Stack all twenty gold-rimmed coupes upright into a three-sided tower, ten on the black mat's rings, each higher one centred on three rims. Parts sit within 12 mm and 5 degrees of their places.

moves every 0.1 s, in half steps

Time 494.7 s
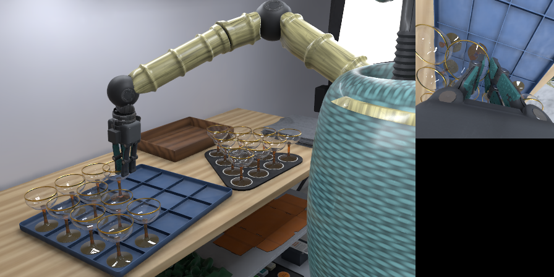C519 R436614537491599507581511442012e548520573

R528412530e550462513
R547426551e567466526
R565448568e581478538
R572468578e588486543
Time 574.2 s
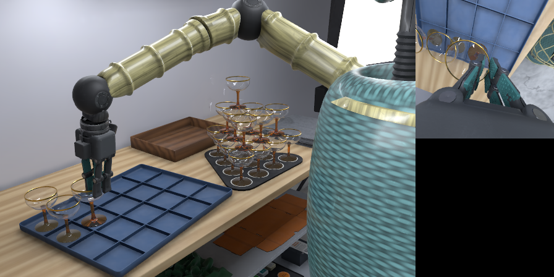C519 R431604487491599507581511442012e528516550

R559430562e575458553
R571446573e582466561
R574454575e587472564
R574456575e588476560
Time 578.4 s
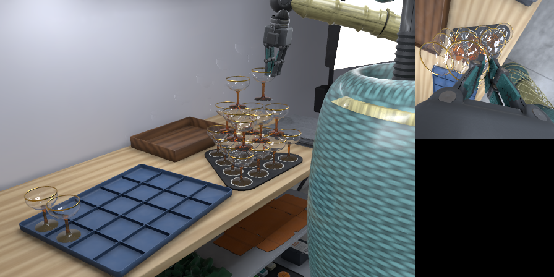C519 R554564613489599508580513442012e675540592

R500498497
R498498496
hold
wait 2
R501506498
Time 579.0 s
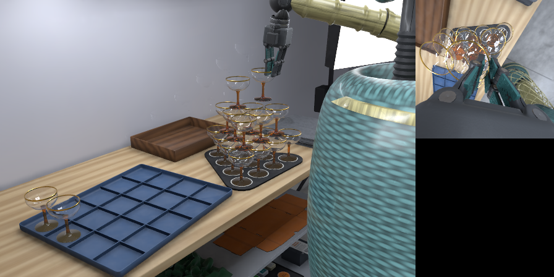C519 R554564613489599508580513442012e675540592

R501516498
R500524500501500498500
R500526500
R498522499
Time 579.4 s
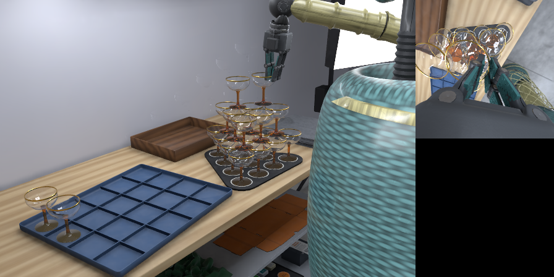C519 R554568613490599508581513442012e676541593

R500518497502500501500
R500512497
R500508497
R498504499
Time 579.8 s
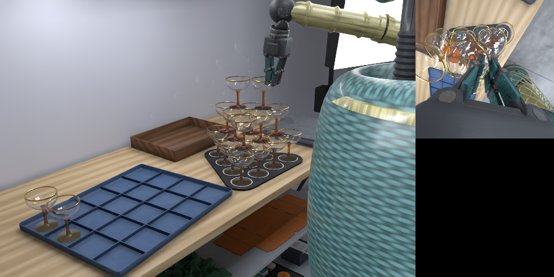C519 R554572613490599509580514442012e676542593

hold
hold
R498498499
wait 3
R501500498500500500524
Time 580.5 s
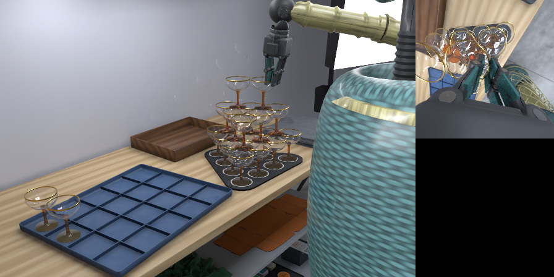C519 R554572613490599509580514442012e676542593

hold
hold
R498498499
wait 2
R498480499
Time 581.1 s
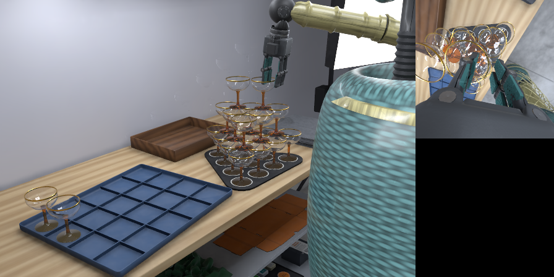C519 R554572613490599509580513442036e676542592

R497456498
R482436484
R462432468
R437462450
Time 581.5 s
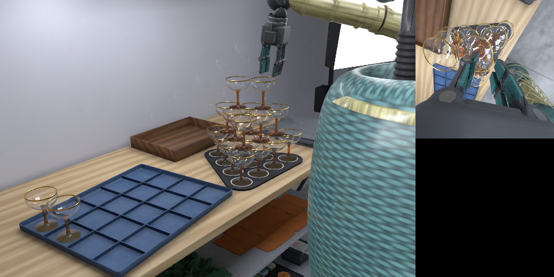C519 R551560610490599509580514442036e672535592

R420502436e437462512
R414526431e431468515
R414530434e427468512
R415532433e424468510
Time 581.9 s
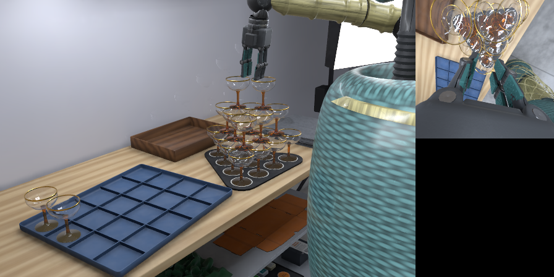C519 R533563596490599509581513442036e657527595

R415532430e420470509
R415532433e417472507
R415532433e412472504
R415532433e408474501
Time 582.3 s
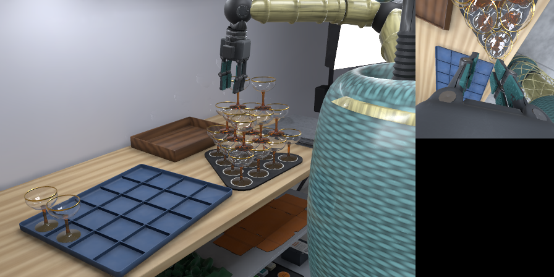C519 R515570582490599509580513442036e639520596

R414530431497498500500e405476499
R414530431e402480497
R415532433e401484494
R415532433e400486488
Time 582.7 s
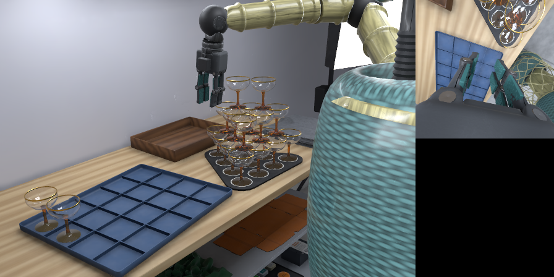C519 R497576567491599508581512443036e618515595

R415534433e400488485
R415532433500500500500e397492483
R415530433e396494480
R415532433e398496474
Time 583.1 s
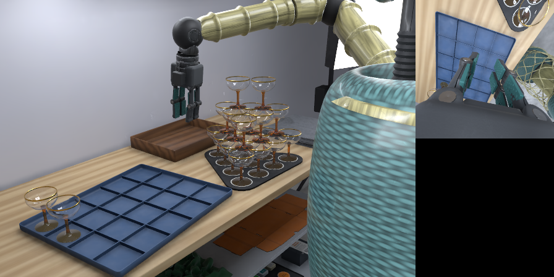C519 R479583553492599508581511443036e595513591

R415532433499500502500e400500471
R415532433e400504468
R414532431e399508465
R414532431e400510461
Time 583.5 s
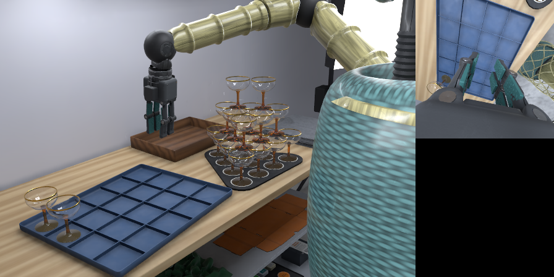C519 R461589539492599507581511442036e573513584

R415532433499500502500e402514458
R415532433e405516454
R414532434e407520451
R414532434e409522448
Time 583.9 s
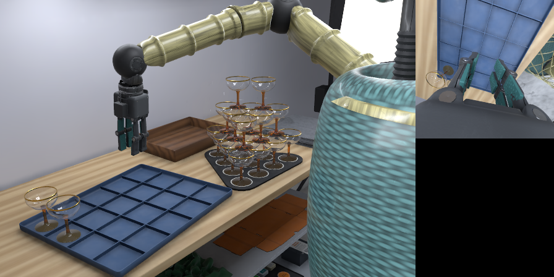C519 R443596524492599507581511442036e553516574

R415532433e410524444
R415530433e412526440
R415532433e415530437
R416534435e419534435
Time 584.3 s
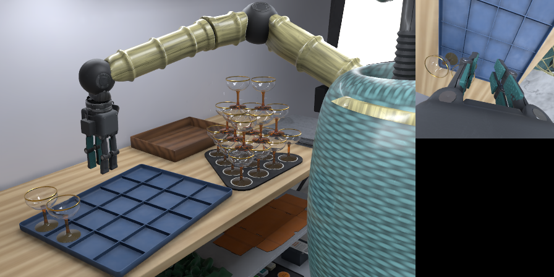C519 R425602510492599507581511442036e534522561

R419536438e424536434
R432538447e436536442
R447538460
R467536477
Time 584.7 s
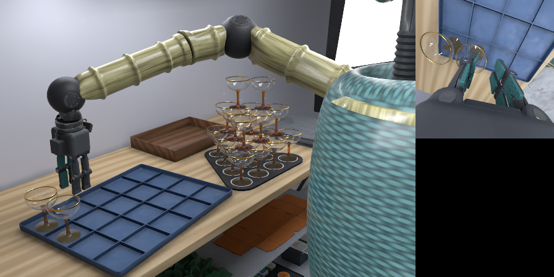C519 R410610498492599507581510442036e520529548

R484530488
R493518495
hold
hold
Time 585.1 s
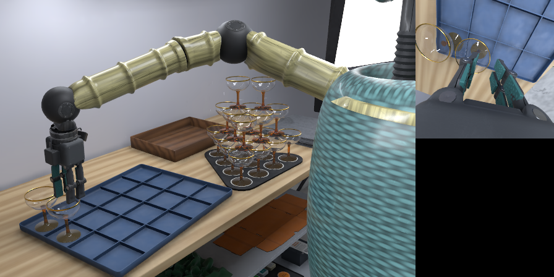C519 R408615497491599507581511442036e517531546

hold
hold
hold
R502500501
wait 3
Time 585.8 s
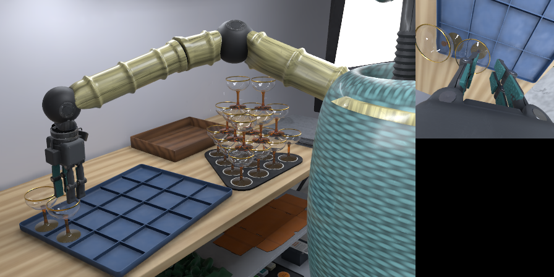C519 R408615497491599507581511442036e518531546

R499512502
R500526503498500499500
R502538501e494524505
R500542500e494526505
